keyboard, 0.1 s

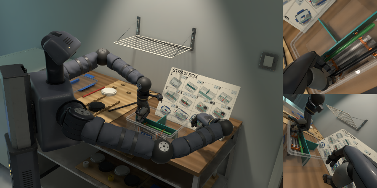R 314 789 1307, -16 87 47, -29 -50 82, 26, tips 15 26 124, 24 67 125, 6 67 125, -10 40 66, -22 39 59. L 37 848 1433, -38 84 -38, -45 -53 -72, 0, tips 15 -36 125, 16 -57 126, 6 -45 65, -10 -42 57, -22 -41 52. Base. Camera 1705, 3 43 90, 100 -6 0

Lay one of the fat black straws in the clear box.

L> z2 thumb 0 1 0 index 0 -1 0
